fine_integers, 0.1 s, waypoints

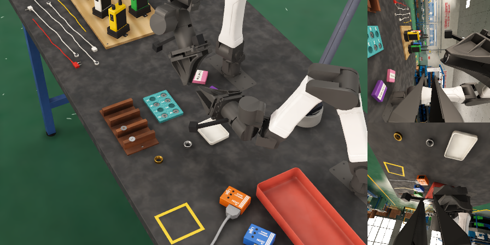R 347 -154 1061, 8 65 -76, -92 -24 -30, 18. L 317 -128 1025, -10 -99 4, -23 6 97, 16. Camera 1095 893 2207, -40 -57 -71, -82 57 1
34749,-15366,106111,-20340,14169,4336,1804,31723,-12784,102496,15136,-2620,1071,1600

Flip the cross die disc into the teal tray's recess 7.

33414,-16057,104695,-20979,13854,4318,1709,31618,-12814,102401,15049,-3058,1458,1600
